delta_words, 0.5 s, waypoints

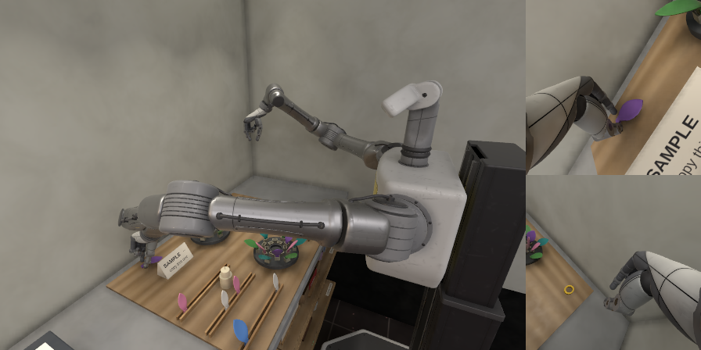R -56 312 1233, 1 100 0, -98 1 21, 10, tips 16 32 134, 17 68 135, 7 48 80, -11 44 71. L -435 610 722, -23 96 -15, 69 5 -73, 10, tips 15 -32 134, 17 -69 136, 7 -47 80, -11 -43 71. Base. Camera 641, -1 38 92, 100 3 0

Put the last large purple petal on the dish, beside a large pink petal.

R right 1 away 1 tipaway 0 close 1t500499500i499500500m500500500r500500499 L right 1 down 6 away 1 tipleft 1 close 6t501495500i500505500m500501499r500500499 B501500500
